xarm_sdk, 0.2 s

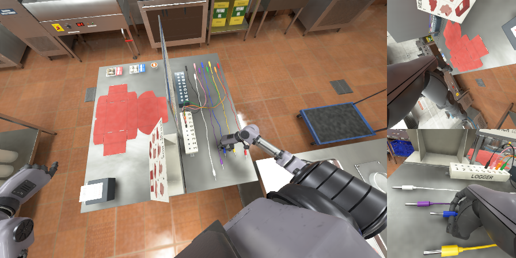R 237 -295 2, -32 28 -90, 75 66 -6, 0, tips 14 35 108, 22 56 108, 5 44 69, -11 40 61, -27 37 56. L 545 431 353, 76 41 -49, -28 90 33, 71, tips 15 12 123, 26 -104 124, 5 -44 74, -11 -40 66, -27 -37 59. Base. Head -34 69. Camera 206 -32 843, 30 -20 -93, -57 -82 0
right.set_servo_cartesian([236.8, -294.9, 1.6, -176.2, -24.9, 129.8])
right.set_gripper_position(3)
right.move_thumb(14.3, 34.7, 107.6)
right.move_index(21.8, 56.5, 108.3)
right.move_middle(5.0, 43.6, 68.8)
right.move_ring(-11.4, 40.1, 60.7)
right.move_little(-27.1, 37.5, 55.7)
left.set_servo_cartesian([545.4, 430.8, 352.7, 146.6, 53.8, 169.1])
left.set_gripper_position(631)
left.move_thumb(15.0, 12.3, 123.0)
left.move_index(25.8, -104.4, 124.5)
left.move_middle(5.0, -43.6, 74.2)
left.move_ring(-11.3, -40.1, 66.2)
left.move_little(-27.0, -37.3, 59.4)
base.move(0.0, 0.0, 0.0)
head.move(-34.4, 68.8)

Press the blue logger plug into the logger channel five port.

right.set_servo_cartesian([247.9, -293.3, 24.4, -176.7, -24.5, 130.0])
right.set_gripper_position(4)
right.move_thumb(17.3, 44.9, 103.1)
right.move_index(20.7, 48.2, 103.9)
right.move_middle(5.0, 43.6, 66.8)
right.move_ring(-11.4, 40.1, 59.1)
right.move_little(-27.1, 37.5, 54.8)
left.set_servo_cartesian([545.5, 430.7, 352.7, 146.6, 53.8, 169.1])
left.set_gripper_position(634)
left.move_thumb(15.0, 12.0, 123.1)
left.move_index(25.9, -104.4, 124.4)
left.move_middle(5.0, -44.0, 74.1)
left.move_ring(-11.1, -39.4, 66.4)
left.move_little(-26.9, -37.4, 59.3)
base.move(0.1, -0.1, 0.0)
